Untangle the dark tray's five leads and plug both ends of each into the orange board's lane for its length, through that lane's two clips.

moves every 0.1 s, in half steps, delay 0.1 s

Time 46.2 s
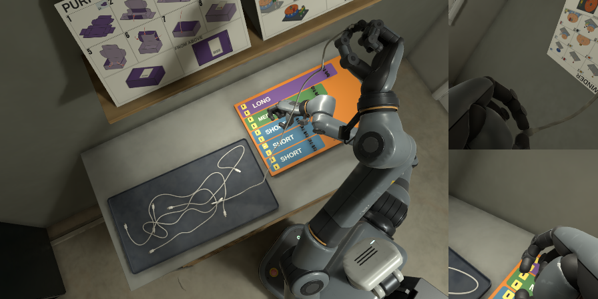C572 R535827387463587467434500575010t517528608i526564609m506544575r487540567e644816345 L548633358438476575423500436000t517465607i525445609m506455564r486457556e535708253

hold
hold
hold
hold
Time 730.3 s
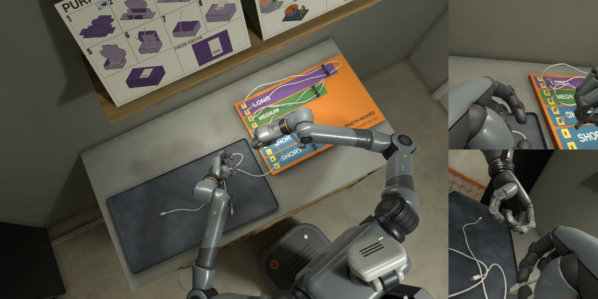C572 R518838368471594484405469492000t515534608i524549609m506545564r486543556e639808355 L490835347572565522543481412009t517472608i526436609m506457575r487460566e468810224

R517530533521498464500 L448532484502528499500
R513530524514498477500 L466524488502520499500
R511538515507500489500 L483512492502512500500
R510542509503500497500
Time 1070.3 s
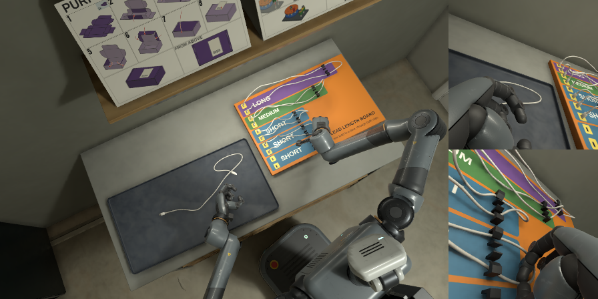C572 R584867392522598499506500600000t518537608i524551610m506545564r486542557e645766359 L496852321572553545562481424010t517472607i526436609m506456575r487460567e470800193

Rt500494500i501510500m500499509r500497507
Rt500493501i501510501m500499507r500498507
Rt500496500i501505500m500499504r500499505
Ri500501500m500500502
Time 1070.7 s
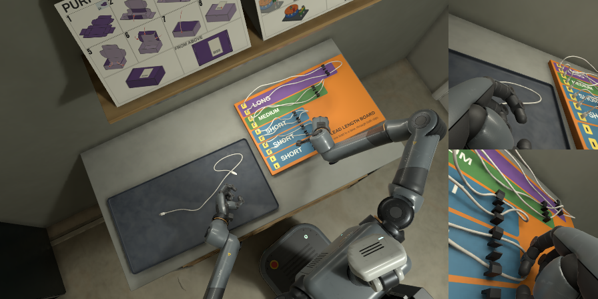C572 R584867392522598499506500600004t518532608i525561609m506544574r487539565e645766359 L496852321572553545562481424010t517472607i526436609m506456575r487460567e470800193

Rr500501501
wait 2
R495498503500492500500
R491498504500482500500
R491498504500478500500
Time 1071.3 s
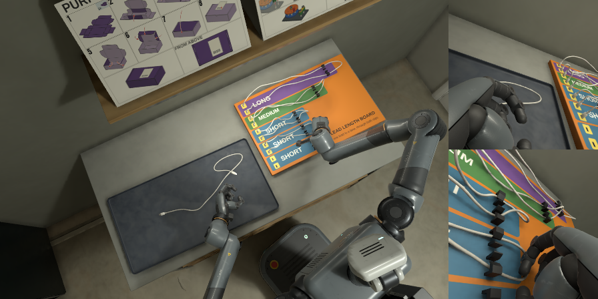C572 R583867392522598499505500600005t518531607i525561609m506544575r487540567e646766359 L496852321572553545562481424010t517472607i526436609m506456575r487460567e470800193

R491496502500480500500
R491486502500486500500
R494476501t500499501i500501500
R497464503500498502500
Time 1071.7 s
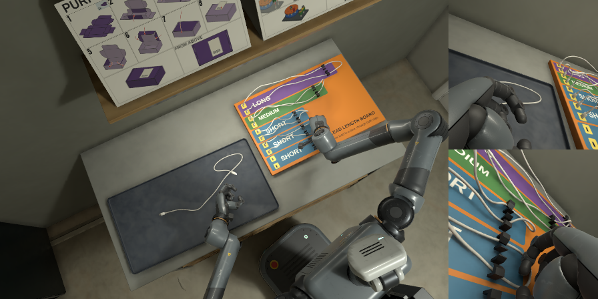C572 R581866393522598502490500599005t518531607i525561609m506544575r487540567e647765358 L496852321572553545562481424010t517472607i526436609m506456575r487460567e470800193

R500454508t500499500
R502454511
R502460511
R501476506
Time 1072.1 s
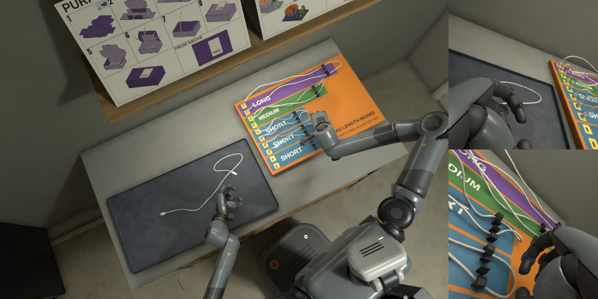C572 R581858394521598502488500599006t517530608i525562609m506544575r487540567e651762355 L496852321572553545562481424010t517472607i526436609m506456575r487460567e470800193

hold
hold
hold
R500476498 L493498511495506511500t500499500i500501500
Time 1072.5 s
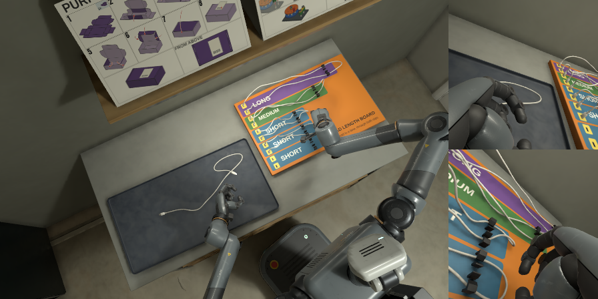C572 R581853395521598502488500599007t517530607i525562609m506544575r487540567e652761354 L496852321572553545562481424010t517472607i526436609m506456575r487460567e470800193

R499450498t500498500i500503500 L486496523492514525500t501496499i500504499m500500498r500500499
R490436500t500496500i501505500e509476488 L480494532489520537500t500499500i500501500m500501500r500501500
R478436499497496503500 L477494538487524544500t501495498i500505498m500500498r500500498
R458446496491484519500 L473494543487526548500t500501500i500501500m500500501r500500501
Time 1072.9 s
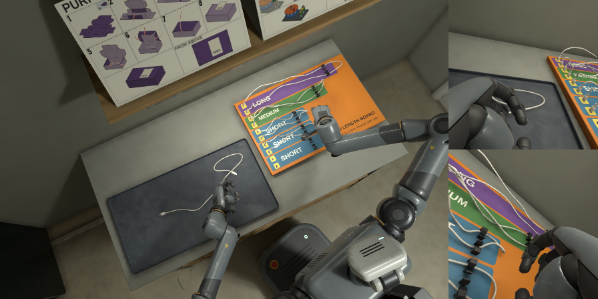C572 R579843395520598502488500599011t517528607i526566609m506544575r487540567e654758352 L492852326563570533556489418006t518470607i525438608m506456574r487460566e466796200

R440462494484472531500 L475494543487526548500t500497499i500504499m500500499r500499499
R426472493483466539500 L475494543487526548500t499502501i500498501m500500501r500500501
R418476491482466541500 L476494542487526548500m500500501
R414480492480466542500 L478498540487526548500
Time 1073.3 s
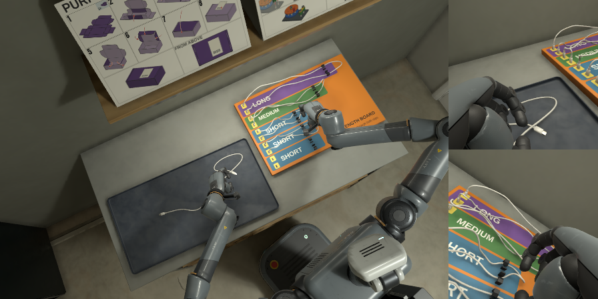C572 R564834393497600494467505594013t517526607i526567609m506544575r487540567e658756349 L486851335539591515541498409004t517469607i525440608m506456574r487460566e462791215

R412482491480466542500 L479500538488526549500i500498501
R414482492482468541500 L482504535489524545500
R421484494483470537500 L484512531491520539500
R437488495487476530500e469496517 L484526531494512523500
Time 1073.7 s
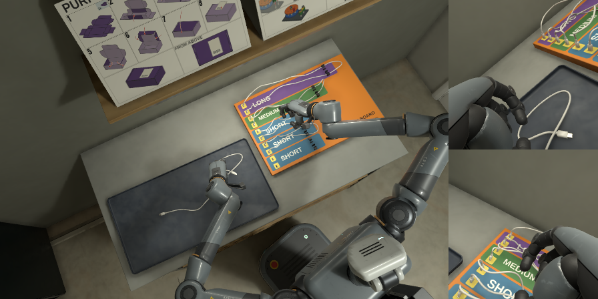C572 R545830391471593476443504582013t517526607i526567609m506544575r487540567e654756351 L480852343507600502523500403007t517470607i525437609m506456575r487460566e462789229

R453490497491482522500 L482540531
R476494498 L484544523
R492500498499498504500 L490538516e507514516
L498520508
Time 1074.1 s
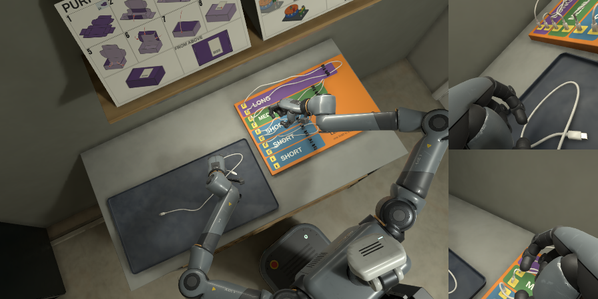C572 R536828390463587468434500575013t517526607i526567609m506544575r487540567e649756355 L477861348500600500520499402007t517470607i525437609m506456575r487460566e464793237

hold
hold
hold
L498500500
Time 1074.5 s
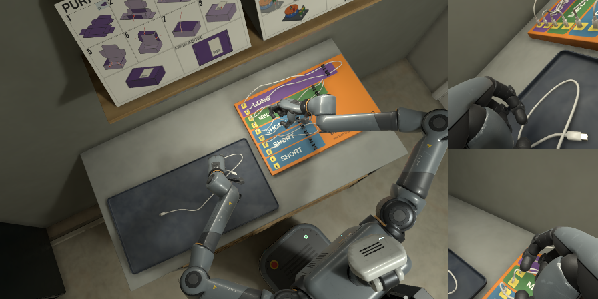C572 R536828390462587468434499575013t517526607i526567609m506544575r487540567e649756355 L477862349500600500520500402007t517470607i525437609m506456575r487460566e464793238

hold
L504508501i500501500
L510524502
L512534503t500499500
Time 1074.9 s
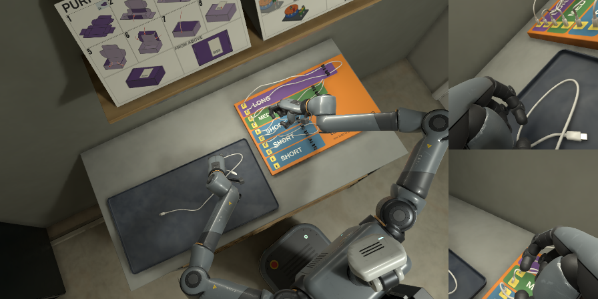C572 R536828390462587468434499575013t517526607i526567609m506544575r487540567e649756355 L477863349500600500520500402007t517470607i525437609m506456575r487460566e464794238

L508532500
L504526499
L502522500
L500516500
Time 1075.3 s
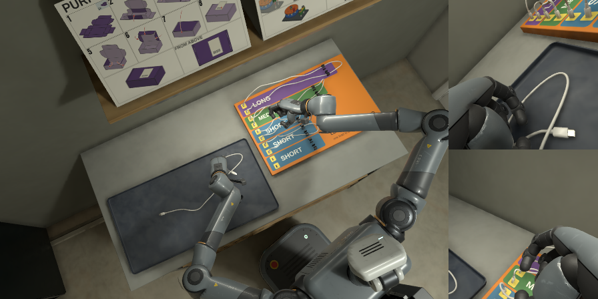C572 R536828390462587468434499575013t517526607i526567609m506544575r487540567e649756355 L479870350500600500520500402005t517469607i525438609m506456575r487460566e466798240

hold
hold
L500500500
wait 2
L500502500
Lt500496500i499505500
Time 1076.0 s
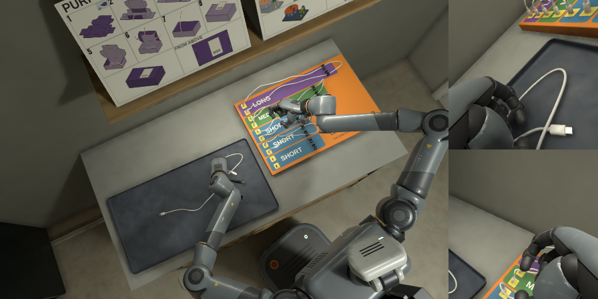C572 R536828390462587468434499575013t517526607i526567609m506544575r487540567e649756355 L478872350500600500520500402005t517469607i525438609m506456575r487460566e466799240

hold
Li499505500
Lt500497500i499505500
Li499505500
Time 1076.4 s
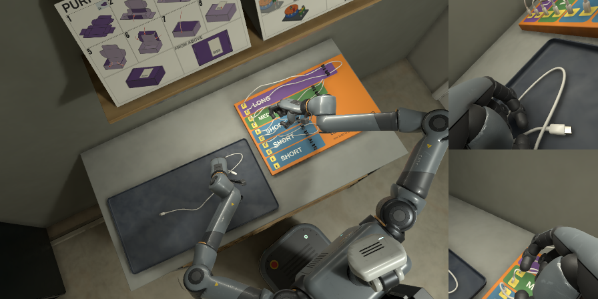C572 R536828390462587468434499575013t517526607i526567609m506544575r487540567e649756355 L478872350500600500520500402000t517466607i525443609m506456575r487460566e466800240

Lt500497500i499505500
Lt500497500i499505500
Lt500496500i499505499
L500502500t500496500i500505499
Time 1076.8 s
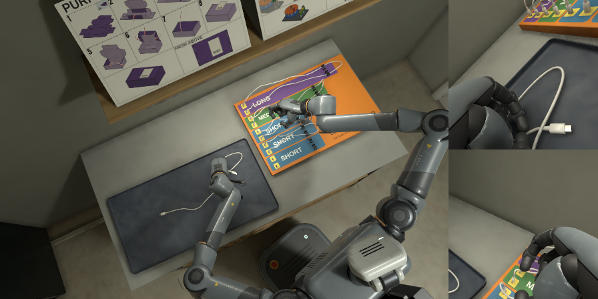C572 R536828390462587468434499575013t517526607i526567609m506544575r487540567e649756355 L478872350500600500520500402000t517463608i524449609m506456575r487460566e466800240

Lt500496500
Lt500500499i500501499
Lt501496498i500504497m500500499r500500499
Lt501493496i500507494m500500497r500500497
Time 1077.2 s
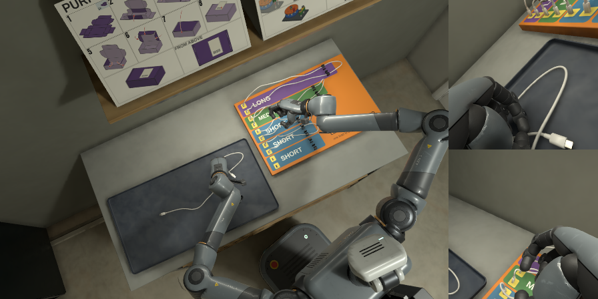C572 R536828390462587468434499575013t517526607i526567609m506544575r487540567e649756355 L478872349500600500520500402000t517462608i524450610m506456575r487460566e466800240

Lt501490496i499509494
L500502498m500500497r500500497
Lt501491496m500500497r500500497
Lm500500497r500500497
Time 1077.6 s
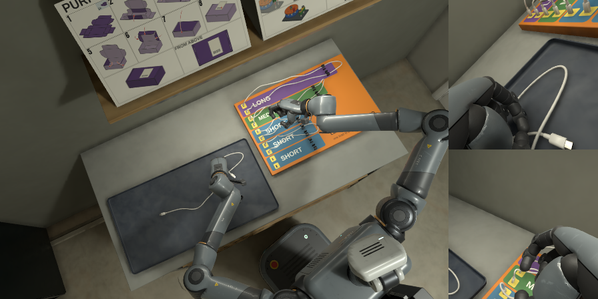C572 R536828390462587468434499575013t517526607i526567609m506544575r487540567e649756355 L478872349500600500520500402000t518462608i524450609m506456572r487460563e466800240

Lm500500497r500500497
Lm500500497r500500497
L496494501m500500497
L491486502m500500497r500499498
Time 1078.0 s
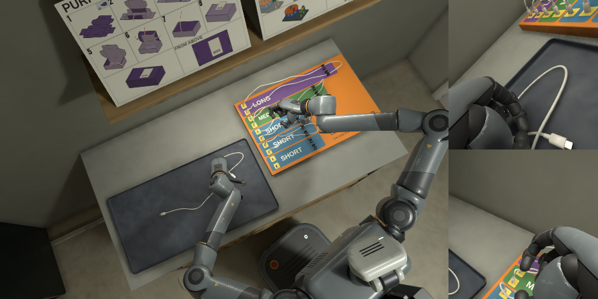C572 R536828390462587468434499575013t517526607i526567609m506544575r487540567e649756355 L478872349500600500520500402000t518462608i524450609m506456568r487460559e466800240

L481484502498506501500m500500497
L471490501498512501500r500499499
L462494503500516500500m500499498r500499499
L458496502500518498500r500499499
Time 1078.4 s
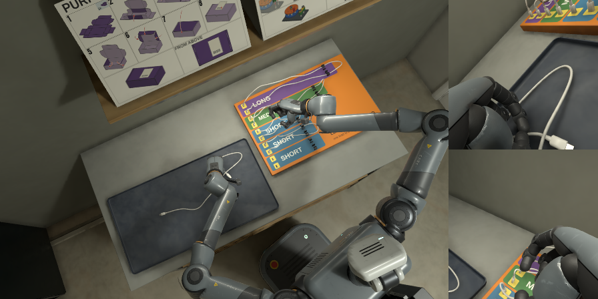C572 R536828390462587468434499575013t517526607i526567609m506544575r487540567e649756355 L475870350499600499515499401000t518462608i524450609m506456565r487459558e465796240

L460496503500518500500r500499499
L464498504502518500500r500499499
L475498502502512500500
L487498501
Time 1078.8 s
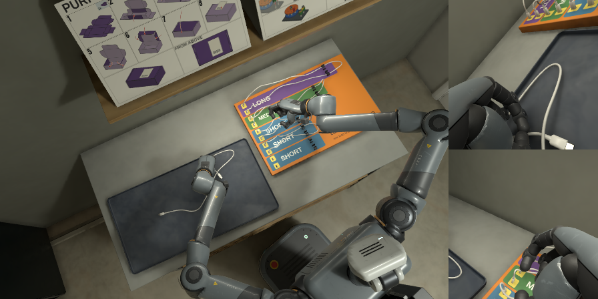C572 R536828390462587468434499575013t517526607i526567609m506544575r487540567e649756355 L465869351500600500501500400000t518462608i524450609m506455563r486457556e465792241

hold
hold
hold
hold
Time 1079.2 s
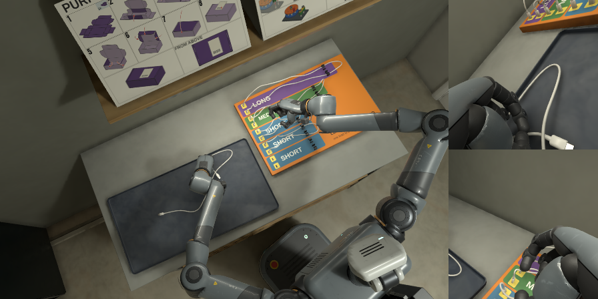C572 R536828390462587468434499575013t517526607i526567609m506544575r487540567e649756355 L464869351500600500500500400000t518462608i524450609m506455563r486457556e465792242

hold
L502502499
L502502499498502500500
hold
L500498500500500500500
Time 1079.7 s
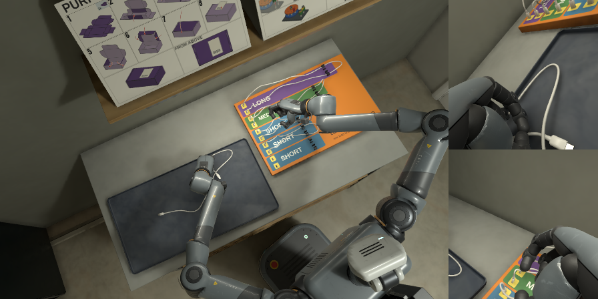C572 R536828390462587468434499575013t517526607i526567609m506544575r487540567e649756355 L465869351500600500500500400000t518462608i524450609m506455563r486457556e465792242

hold
hold
L500496500503504507500
L500492500505510515500
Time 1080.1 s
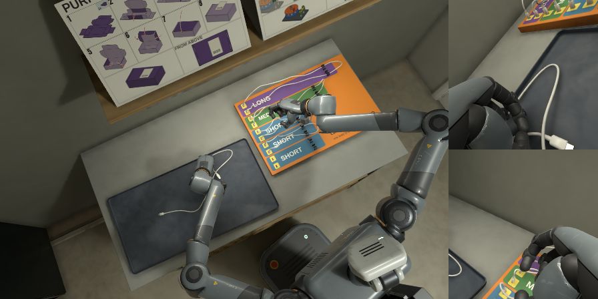C572 R536828390462587468434499575013t517526607i526567609m506544575r487540567e649756355 L465869351500600499499499400000t518462608i524450609m506455563r486457556e465792242

L499488498507516522500
L499486498508518527500
L499486498510518529500
L499488498510520529500
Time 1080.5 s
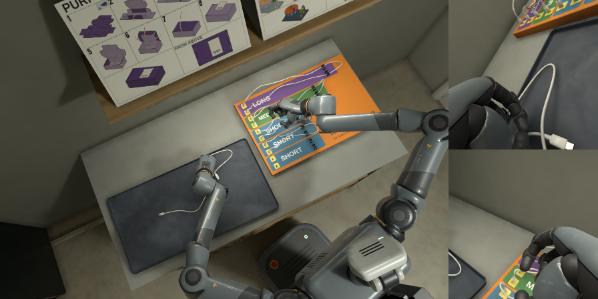C572 R536828390462587468434499575013t517526607i526567609m506544575r487540567e649756355 L464866351484599505489503401000t518462608i524450609m506455563r486457556e464791239

L497486497510520527500
L496486499510518527500
L498488500510520527500
L497488497510522525500
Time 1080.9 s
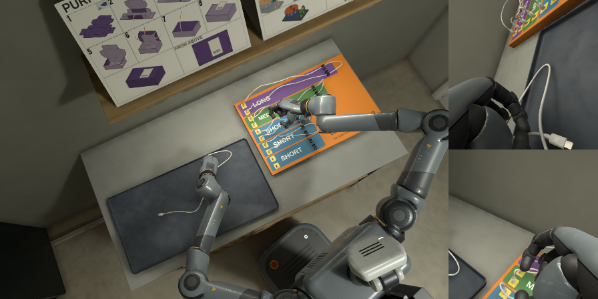C572 R536828390462587468434499575013t517526607i526567609m506544575r487540567e649756355 L463863351465592516473506404000t518462608i524450609m506455563r486457556e463793235

L495488497511524521500
L495490497512526517500
L495490497515528516500
L495490497515530514500
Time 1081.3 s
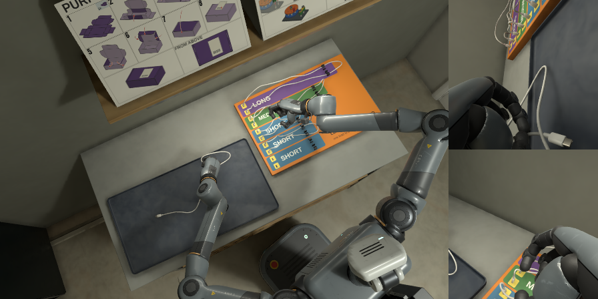C572 R536828390462587468434499575013t517526607i526567609m506544575r487540567e649756355 L462861351455584529458508410000t518462608i524450609m506455563r486457556e463794231

L493490496515528514500
L493490496515528516500
L495490497513528515500
L493490496513526515500
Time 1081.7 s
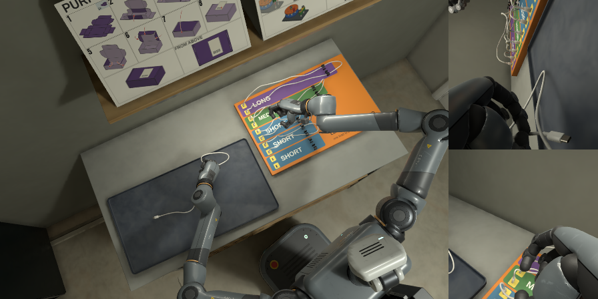C572 R536828390462587468434499575013t517526607i526567609m506544575r487540567e649756355 L460858351454573550436511424000t518462608i524450609m506455563r486457556e463795226

L494494499512520511500
L496496499506514508500
L498496500503508505500
hold
